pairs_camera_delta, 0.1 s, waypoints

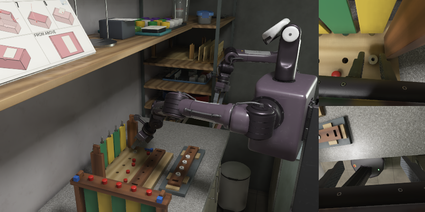R 329 -14 1649, -20 97 15, 43 -5 90, 110. L -126 205 1531, -53 65 55, 45 -33 83, 28. Base. Camera 828, 0 -93 -37

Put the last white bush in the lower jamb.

R: position x=+0 y=+0 z=+1 rotation rx=+0.0 ry=-0.7 rz=-0.3 | L: position x=-3 y=+15 z=+12 rotation rx=-0.2 ry=+0.1 rz=-0.1 | base forward=+0 left=+0 turn_left=+0.0
